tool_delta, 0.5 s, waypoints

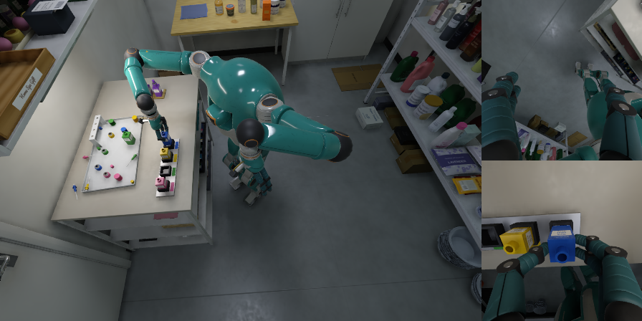R -449 916 726, 0 100 0, -6 0 100, 32, tips 0 -25 145, 12 25 146, -12 25 146. L 1 681 353, 0 100 0, -68 0 73, 126, tips 0 75 145, 12 -74 147, -12 -74 147. Base. Camera 1874, -4 85 52, 100 5 0

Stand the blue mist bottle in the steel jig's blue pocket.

R499500510500500500485t500513496i500489497m500489497 L500500500 B500500500
